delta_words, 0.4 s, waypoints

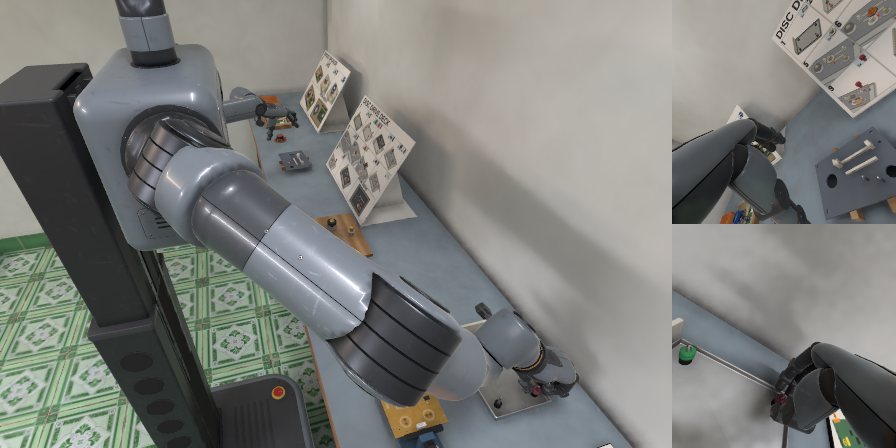R 385 683 403, 7 100 0, 99 -7 10, 15, tips 17 31 124, 25 63 125, 6 63 125, -13 40 64. L -204 581 1384, 5 92 39, -81 27 -52, 96, tips 17 13 122, 29 -106 123, 6 -107 125, -18 -107 121. Base. Camera 714, 0 60 80, 100 0 0

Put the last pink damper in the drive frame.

R up 3t500500500i500500500m500500500r500500502 L right 0t500500500i500500500m500500500r500500500 B500500500
